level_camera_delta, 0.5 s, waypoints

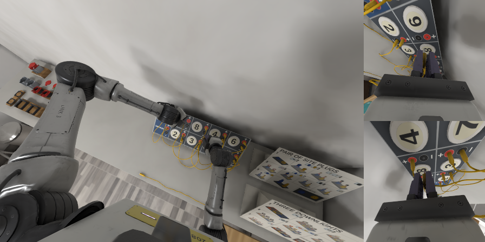R 147 711 167, -17 72 67, -28 62 -73, 11. L -1 651 260, 33 92 23, 75 -40 52, 11. Base. Head 20 69. Camera 913, 0 93 36, 100 0 0

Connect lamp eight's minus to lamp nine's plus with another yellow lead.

R501530522505498506490 L523560515496511485489 B500500500 E501500
